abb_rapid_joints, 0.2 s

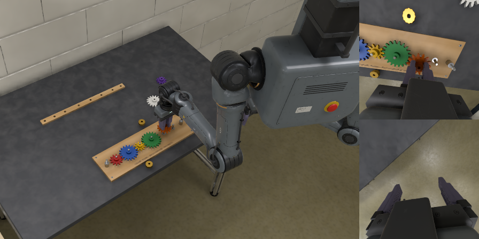R joints -11 14 -47 116 6 -99 43, 242 -38 939, 0 0 -100, 0 -100 0, 94. L joints -20 -6 17 114 9 -94 -2, 294 347 912, 0 0 -100, 42 -91 0, 20. Torso joints 612. Base. Camera -843 716 2342, 61 -23 -76, -23 -97 11
T_ROB_R: MoveAbsJ [-10.9,13.6,-47.1,116.4,6.1,-99.1,42.6], vmax, fine, tool0;
T_ROB_R: g_MoveTo 94.0;
T_ROB_L: MoveAbsJ [-19.6,-5.7,17.5,114.4,8.9,-94.1,-2.1], vmax, fine, tool0;
T_ROB_L: g_MoveTo 20.3;
Set_torso [611.9];
Set_base [0.0,0.0,0.0];

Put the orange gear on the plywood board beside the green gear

T_ROB_L: MoveAbsJ [-19.4,-6.0,17.6,113.5,8.9,-93.2,-2.3], vmax, fine, tool0;
T_ROB_L: g_MoveTo 0.0;
Set_base [0.1,0.1,0.0];
